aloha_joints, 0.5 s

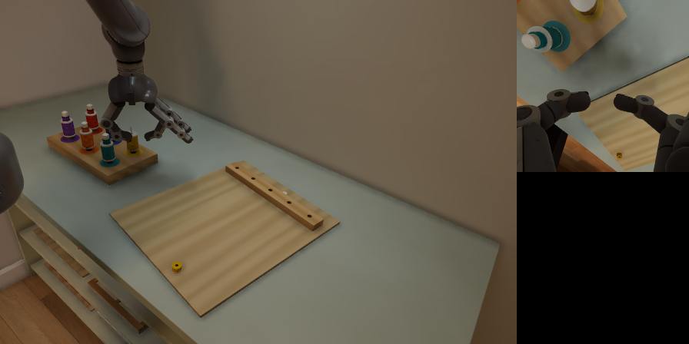R joints -34 45 -23 109 21 37 30, 556 134 140, 1 -1 -100, 67 -75 1, 29, tips 0 -28 158, 30 124 158, 0 24 160, -30 124 157. Torso joints 897. Base. Camera -55 -521 606, 76 37 -53, 49 -87 8
[-0.602, 0.784, -0.407, 1.905, 0.367, 0.645, 0.519, 0.19, 0.000, -0.028, 0.158, 0.030, 0.124, 0.158, 0.000, 0.024, 0.160, -0.030, 0.124, 0.157, 0.897, 0.000, 0.000, 0.000]

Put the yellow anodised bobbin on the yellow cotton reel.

[-0.348, 0.703, -0.301, 2.175, 0.474, 0.389, 0.314, 0.19, 0.000, -0.027, 0.158, 0.030, 0.124, 0.157, 0.000, 0.024, 0.160, -0.030, 0.125, 0.156, 0.897, 0.000, 0.000, 0.000]
